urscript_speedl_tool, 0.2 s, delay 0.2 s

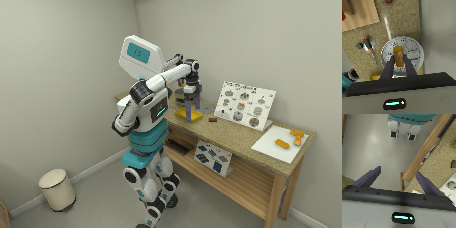R 81 482 947, 0 100 0, 44 0 90, 128. L 47 609 1848, 1 100 -1, 77 0 63, 31. Base. Camera 800, -4 45 89, 100 9 0

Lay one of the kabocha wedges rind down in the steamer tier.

speedl(in_tool([0.000, 0.000, 0.000, 0.00, 0.00, 0.00]), a=5) # right
rq_move(0) # right
speedl(in_tool([0.006, 0.002, 0.001, 0.00, 0.00, 0.00]), a=5) # left
rq_move(255) # left
set_base([0.000, 0.000, 0.00])
